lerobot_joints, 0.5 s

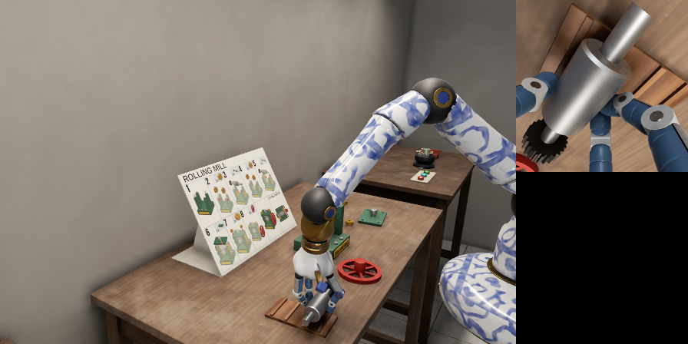R joints -24 44 23 95 -34 49 58, 464 295 848, 10 -13 -99, 99 13 8, 23, tips 0 -48 146, 5 2 146, -5 1 145. Torso joints 520. Base. Camera 100 1064 1402, 53 -80 -28, -83 -56 1
{"j1.pos": -24.4, "j2.pos": 44.1, "j3.pos": 23.0, "j4.pos": 95.1, "j5.pos": -34.2, "j6.pos": 49.3, "j7.pos": 58.2, "grip.pos": 16, "thumb_x.pos": 0.0, "thumb_y.pos": -48.1, "thumb_z.pos": 146.2, "index_x.pos": 4.9, "index_y.pos": 1.7, "index_z.pos": 145.8, "middle_x.pos": -4.9, "middle_y.pos": 1.3, "middle_z.pos": 145.3, "t1.pos": 520.3, "forward.pos": 0.0, "left.pos": 0.0, "turn_left.pos": 0.0}

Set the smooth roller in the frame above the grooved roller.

{"j1.pos": -17.3, "j2.pos": 28.5, "j3.pos": 15.1, "j4.pos": 106.8, "j5.pos": -23.3, "j6.pos": 41.1, "j7.pos": 81.8, "grip.pos": 25, "thumb_x.pos": 0.0, "thumb_y.pos": -21.3, "thumb_z.pos": 139.6, "index_x.pos": -24.7, "index_y.pos": -13.8, "index_z.pos": 120.1, "middle_x.pos": 23.9, "middle_y.pos": -14.2, "middle_z.pos": 120.0, "t1.pos": 520.7, "forward.pos": -0.1, "left.pos": -0.1, "turn_left.pos": 0.0}
